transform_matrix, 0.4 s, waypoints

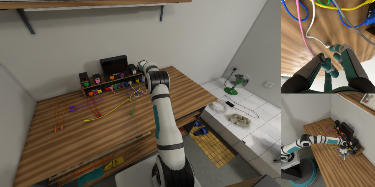R 747 -270 77, 7 -35 -93, 19 -91 36, 35, tips 0 28 100, 19 -6 146, 15 20 147, -14 20 147, -20 -6 147. Base. Camera 19 152 735, 67 -30 -68, -41 -91 0
matrix: 0.979 0.189 0.073 0.747 0.203 -0.914 -0.353 -0.270 0.000 0.360 -0.933 0.077; gripper: 0.035; thumb: 0.000 0.028 0.100; index: 0.019 -0.006 0.146; middle: 0.015 0.020 0.147; ring: -0.014 0.020 0.147; little: -0.020 -0.006 0.147
base: 0.000 0.000 0.000

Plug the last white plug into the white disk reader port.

matrix: 0.979 0.189 0.072 0.746 0.202 -0.914 -0.352 -0.241 -0.001 0.359 -0.933 0.077; thumb: 0.000 0.028 0.099; index: 0.020 -0.007 0.147; middle: 0.014 0.020 0.147
base: 0.001 -0.026 0.000
